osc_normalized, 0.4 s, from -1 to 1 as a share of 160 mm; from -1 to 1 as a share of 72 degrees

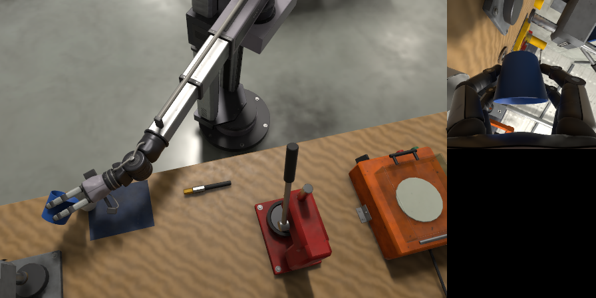R -9 -1060 133, -49 -86 -13, 32 -32 89, 59, tips 19 -39 146, 18 36 147, -18 37 146, -18 -38 146. Camera 498 -1049 1069, -20 38 -90, 85 52 3

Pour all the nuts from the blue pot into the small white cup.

[0.004, 0.016, 0.006, -0.052, -0.078, -0.011, 0.30, 0.000, 0.000, 0.000, 0.000, 0.000, 0.000, 0.000, 0.000, 0.000, 0.000, 0.000, 0.000]
